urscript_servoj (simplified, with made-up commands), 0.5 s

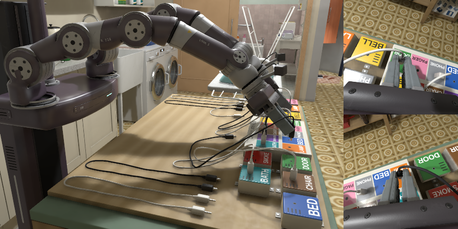R joints -16 65 2 49 -42 29 -123, 759 -61 100, 70 -13 -70, -18 -98 1, 12. L joints -7 61 0 60 -36 19 -134, 758 140 102, 70 10 -71, 14 -99 0, 12. Torso joints 684. Base. Camera 701 -860 390, -30 90 -32, 95 32 0
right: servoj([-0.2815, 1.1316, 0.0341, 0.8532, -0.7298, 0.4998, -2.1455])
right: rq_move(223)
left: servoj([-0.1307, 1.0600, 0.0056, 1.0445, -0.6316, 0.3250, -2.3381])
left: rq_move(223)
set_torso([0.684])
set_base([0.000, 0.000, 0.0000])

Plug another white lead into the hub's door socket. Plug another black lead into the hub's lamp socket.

right: servoj([-0.2796, 1.1711, 0.0590, 0.8347, -0.7774, 0.4620, -2.0955])
right: rq_move(255)
left: servoj([-0.1327, 1.1053, 0.0330, 1.0083, -0.7019, 0.2984, -2.2630])
left: rq_move(254)
set_base([0.000, 0.000, -0.0001])
